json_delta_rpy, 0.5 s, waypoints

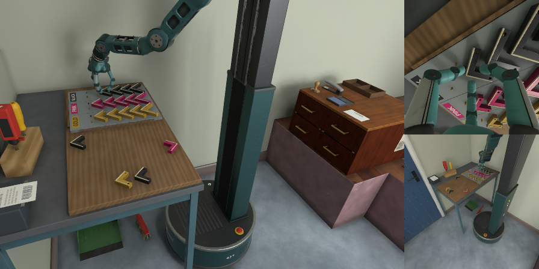R 479 -362 919, 0 0 -100, -51 86 0, 33, tips 0 -24 152, 23 13 152, -20 12 152. Base. Camera 559 945 1487, -37 -75 -55, -91 40 6

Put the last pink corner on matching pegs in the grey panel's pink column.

{"arm": {"position": {"x": -8.5, "y": 80.2, "z": 10.0}, "rotation": {"roll": 0.1, "pitch": -0.1, "yaw": -25.5}, "thumb": {"thumb_x": 0.0, "thumb_y": -0.6, "thumb_z": 0.0}, "index": {"index_x": -1.0, "index_y": -1.0, "index_z": 0.0}, "middle": {"middle_x": -1.1, "middle_y": 0.9, "middle_z": 0.9}}}
